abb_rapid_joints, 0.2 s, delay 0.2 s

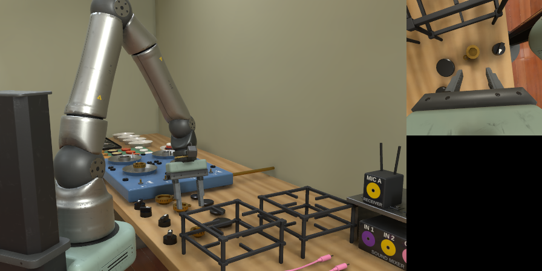R joints 3 14 -20 139 -16 34 127, 299 -162 928, -19 -18 -97, -69 72 0, 54. Torso joints 535. Base. Camera -657 -598 1307, 91 38 -17, 38 -93 -1
MoveAbsJ [3.5,14.2,-20.1,139.2,-16.3,34.3,126.9], vmax, fine, tool0;
g_MoveTo 54.3;
Set_torso [534.8];
Set_base [0.0,0.0,0.0];

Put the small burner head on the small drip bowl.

MoveAbsJ [8.9,20.5,-24.9,138.5,-10.7,32.5,132.9], vmax, fine, tool0;
